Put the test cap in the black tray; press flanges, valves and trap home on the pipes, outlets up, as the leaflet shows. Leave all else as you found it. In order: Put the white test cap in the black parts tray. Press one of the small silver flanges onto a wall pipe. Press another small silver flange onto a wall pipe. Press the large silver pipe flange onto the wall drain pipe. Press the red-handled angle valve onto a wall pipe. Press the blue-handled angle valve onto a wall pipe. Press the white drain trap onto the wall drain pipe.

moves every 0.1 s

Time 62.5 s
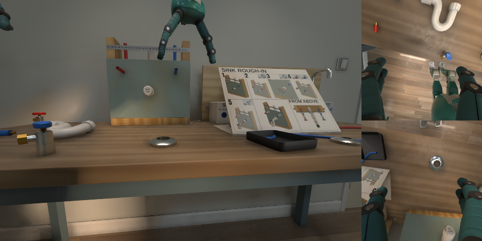C507 R507466337500600500404500472126t500425646i512574647m488574647e575424311 L398458309501600500596499528126t500575645i512426647m488426647e382425241 E484507

hold
R500498500 L500498500
R500493499e499505506 L500493500e497502503
R500486499e498506510 L501486499e496499505
R500480500e498499508 L500480499501500500500e497492504
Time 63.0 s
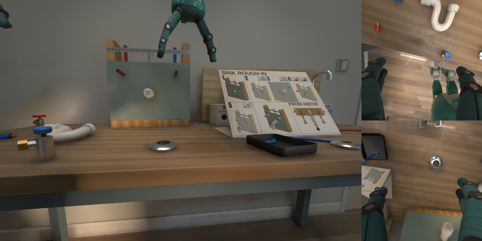C507 R507465336500600500404500472126t500425646i512574647m488574647e575429313 L398458309501600500596499527126t500575645i512426647m488426647e381429242 E484507

R500475500501500500500e496493505 L500475499e500487504
R500471499e495490503 L500471499e502485506
R501474499e496488502 L501474499e502484504
R501476500e497485500 L500476500e502481501
R500476499e497483498 L500475500e503479500
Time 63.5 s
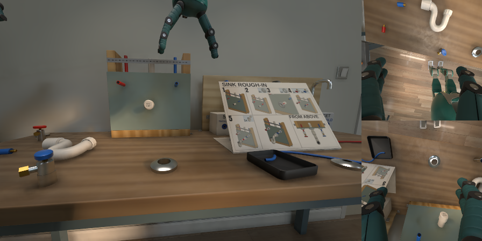C507 R508463334500600501404500472126t500425646i512574647m488574647e573436313 L398456307501600501596499527126t500575645i512426647m488426647e382433242 E484507

R500476499501500500500e497481497 L500475499501500501500e503478499
R500475499e497481496 L500475499e504478498
R500478499e497482496 L501478499e504479498
R500479499e498482494 L501479499e505478498
R500478499e497481493 L500478499e506477497
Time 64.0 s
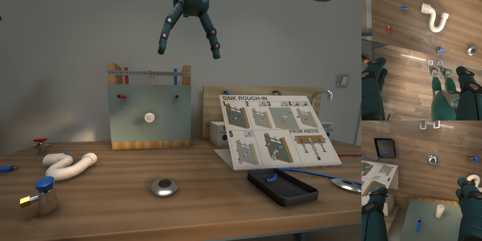C507 R508464332499600502404500472126t500425646i512574647m488574647e572439309 L399457305500600502596500527126t500575645i512426647m488426647e385434239 E484507

R500479500e497482492 L500479499e507478497
R500484500e497485492 L500483500e507482497
R500486500e496488492 L500486501e508484498
R500485501e494488490 L500486501e510484498
R499490502e493488487 L499490502499500500500e513484498
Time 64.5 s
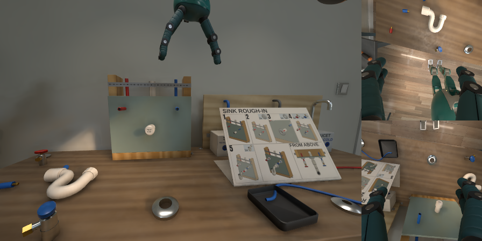C507 R509469331499600502404500472126t500425646i512574647m488574647e569446303 L399462303500600502596499527126t500575645i512426647m488426647e390439237 E484507

R499497503499500500500e494490487 L499497503e513489500
R499505503498500499500 L499506504498500500500
R499507503 L499507503
hold
R501494499501500501500 L500494499
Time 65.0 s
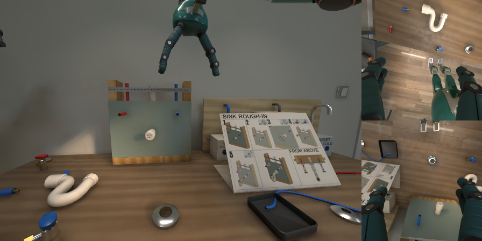C507 R508475332500600499404500472126t500425646i512574647m488574647e567449299 L399468305501600499596500527126t500575645i512426647m488426647e394442238 E484507

L501495498501500500500
E500502
E502519
R499499501 E505547
E508573
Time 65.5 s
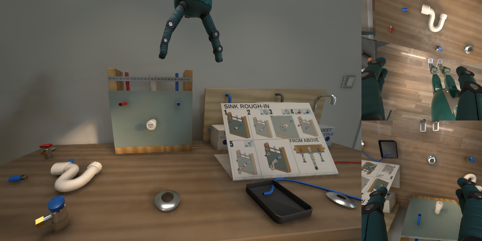C513 R509472332500600499404500473126t500425646i512574647m488574647e568446299 L400465306501600499596499526126t500575645i512426647m488426647e394439239 E484514

E509582
E507568
hold
hold
hold
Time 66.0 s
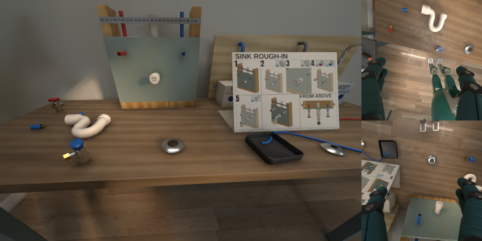C529 R512466332500600499403500476126t500425646i512574647m488574647e570439298 L402458310501600499597499524126t500575645i512426647m488426647e395432243 E486530

L500499499
hold
hold
hold
Rt500507500i500493500m500493500 L497509494t500492500i500508500m500508500
Rt500512500i500488500m500488500 L494520487t500488500i500512500m500512500e482503480
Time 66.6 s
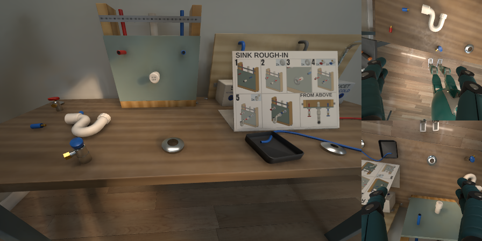C530 R512465332500600500403500476126t500427646i512572647m488572647e570439298 L402460308500600499597500523126t500573646i512428647m488428647e393433242 E486530

Rt500511500i500489500m500489500 L490533479t500489500i500511500m500511500e475503467
Rt500509499i500490499m500490499 L488541473t500491500i500511500m500511500e472509463
Rt500507500i500489500m500489500 L487545470t500493500i500511500m500511500e473514463
Rt500506500i500489500m500489500 L487547471t500494500i500511500m500511500e477515465
Rt500506500i500488500m500488500 L488545471t500494500i500511500m500511500
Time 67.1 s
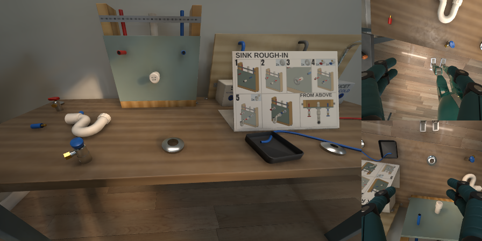C530 R512465332500600500403500476097t500441646i512555647m488555647e570439298 L396480296500600499597500524097t500559646i512445647m488445647e379438223 E486530

Rt500507500i500489500m500489500 L488545471t500494500i500511500m500511500
Rt500507500i500489500m500489500 L487546471500500500500t500493500i500511500m500511500
Rt500508500i500490500m500490500 L487545471t500492500i500504500m500504500
Rt500508500i500495500m500495500 L489540474t500491500i500504500m500504500
Rt500509500i500496500m500496500 L491533479t500491500
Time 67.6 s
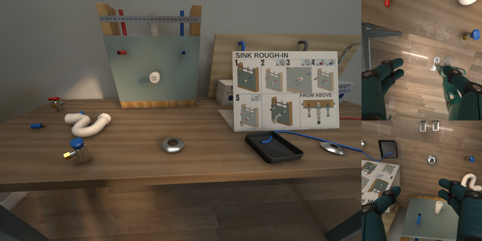C530 R512466332500600500403500476069t500453646i512539647m488539647e570439298 L389507279500600500597500524072t500547646i512458647m488458647e372445207 E486530

Rt500509500 L493525484t500499500i500504500m500504500
Rt500501500i500496500m500496500 L495517489t500488498i500514498m500514498
Rt500512498i500488498m500488498 L498509494t500498499i500502499m500502499
Rt500503499i500498499m500498499 L499503498501500500500t500486498i500507499m500507499
Rt500502500i500503500m500503500 Lt500503501i500493501m500493501
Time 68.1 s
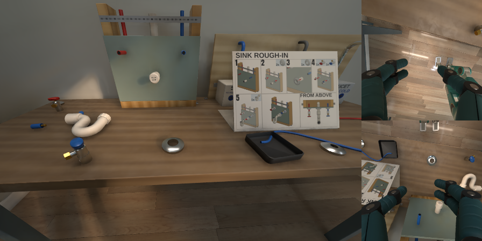C530 R512465332500600500403500476049t500465645i512530646m488530646e570439298 L387515274500600500597500524054t500537645i512466646m488466646e371446201 E486530

Ri500506501m500506501
Lt500506501
hold
B502503496
B506507491
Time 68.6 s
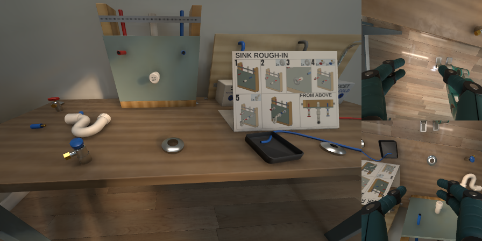C530 R512465332500600500403500476057t500462646i512536647m488536647e570439298 L387515274500600500597500524063t500540646i512461647m488461647e371446201 E486530

B510512485
B514516479
B518520474
B521524469
B523527465
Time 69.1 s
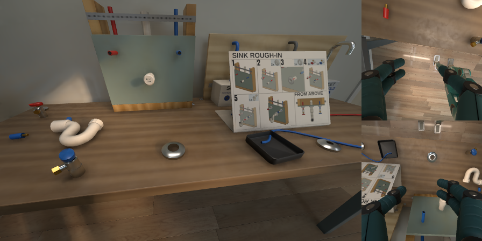C530 R512465332500600500403500476057t500462646i512536647m488536647e570439298 L387515274500600500597500524063t500540646i512461647m488461647e371446201 E486530

B525529461
B528531458
B530533455
B531535453
B532536453
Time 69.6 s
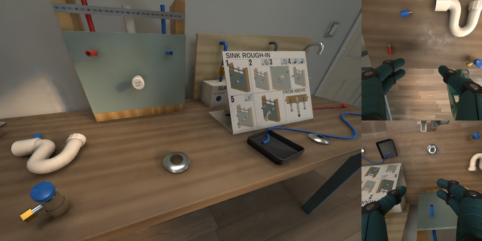C530 R512465332500600500403500476057t500462646i512536647m488536647e570439298 L387515274500600500597500524063t500540646i512461647m488461647e371446201 E486530

B532536452
B532535452
B531535453
B530534455
B529532457
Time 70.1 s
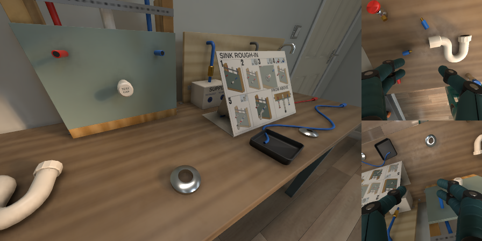C530 R512465332500600500403500476057t500462646i512536647m488536647e570439298 L387515274500600500597500524063t500540646i512461647m488461647e371446201 E486530

B527530460
B524527464
B521524468
B518521473
B514517478
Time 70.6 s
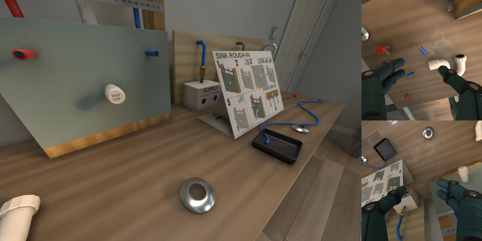C530 R512465332500600500403500476057t500462646i512536647m488536647e571439298 L387515274500600500597500524063t500540646i512461647m488461647e371446201 E486530

B510513483
B507508489
B504504495
L501499500
hold
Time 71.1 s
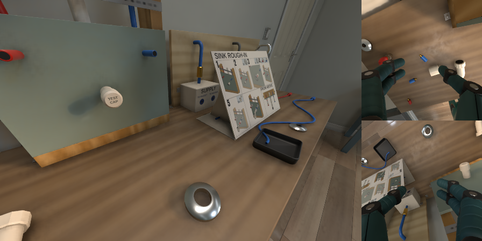C530 R512465332500600500403500476057t500462646i512536647m488536647e570439298 L387515274500600500597500524063t500540646i512461647m488461647e371446201 E486530

hold
hold
hold
R495509499505500503500e511502499
R489520497510500508500e523505499
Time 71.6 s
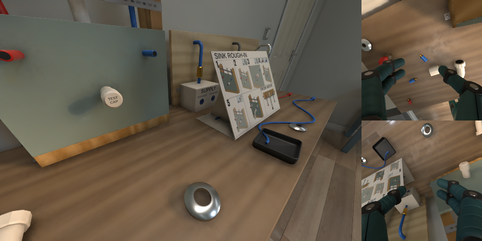C530 R511467332498600503403499476057t500462646i512536647m488536647e572440298 L387515274500600500597500524063t500540646i512461647m488461647e371446201 E486530

R483534494515500512500e532515500
R478546493519500515500
R475549492522500517500e530536501
R474548492522500517500e524539501
R475548491522500517500
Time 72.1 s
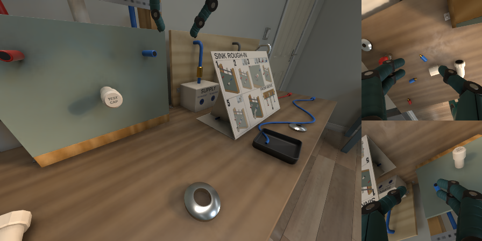C530 R499490329473589537405482473057t500462646i512536647m488536647e587454298 L387515274500600501597500524063t500540646i512461647m488461647e371446201 E486530

R475547489522500517500
R476541487521499517500
R478538485521499517500
R480534482521499516500
R480530480521500516500
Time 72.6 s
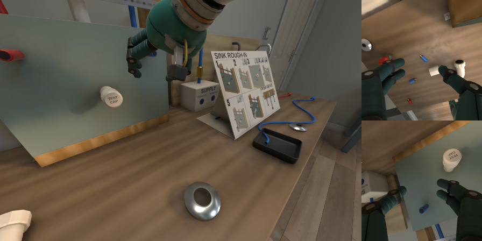C530 R486512322449556566414467462057t500462646i512536647m488536647e589479298 L387515274500600500597500524063t500540646i512461647m488461647e371446201 E486530

R477527478521500516500
R474526476521500516500
R473521480520500515500
R473515486518500513500
R476510493515500511500
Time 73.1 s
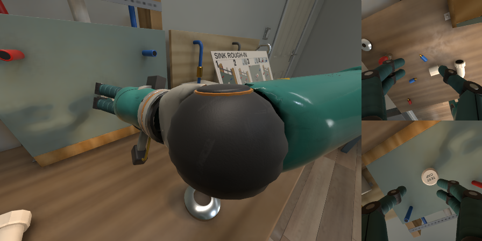C530 R472523312440514578424460449057t500462646i512536647m488536647e578510289 L387515274500600500597500524063t500540646i512461647m488461647e371446201 E486530

R481506497511500508500e482517491
R488502500507500505500
hold
hold
hold
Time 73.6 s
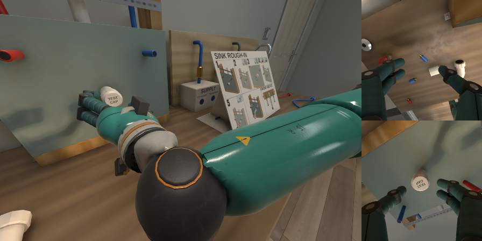C530 R466524311439500579428459444057t500462646i512536647m488536647e573515286 L387515274500600500597500524063t500540646i512461647m488461647e371446201 E486530

hold
hold
R496500506t500501500i500499500m500499500
R492500513t500505499i500496499m500496499
R489500517t500501500i500499500m500499500
R488500517t500501500
